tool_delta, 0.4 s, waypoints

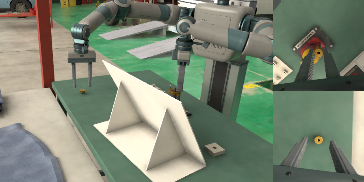R -242 514 1278, 0 100 0, -97 0 -23, 60. L 204 437 1099, 0 100 0, -12 0 -99, 22. Camera 564, 2 39 92, 100 -5 0

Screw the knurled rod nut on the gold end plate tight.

R500501501500502500500 L499500500500500480515
